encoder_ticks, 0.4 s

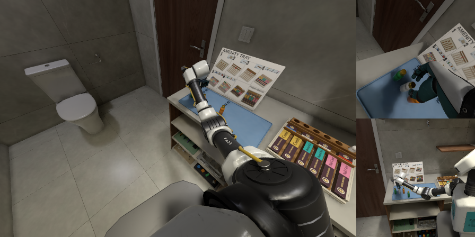R joints 46 27 68 -4 -85 40, 582 -531 96, 0 0 -100, 58 -82 0, 29, tips 15 25 125, 24 70 126, 6 69 125, -10 40 66, -22 39 59. Torso joints 332. Base. Head -32 47. Camera 82 -47 579, 55 -36 -76, -52 -85 2
2570,2357,2819,2004,1084,2500,29,15,25,125,24,70,126,6,69,125,-10,40,66,-22,39,59,332,0,0,2048,1689,2580

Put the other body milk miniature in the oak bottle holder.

2556,2355,2814,2004,1102,2508,29,15,25,125,24,70,126,6,69,126,-10,40,65,-21,39,59,332,0,0,2048,1689,2580
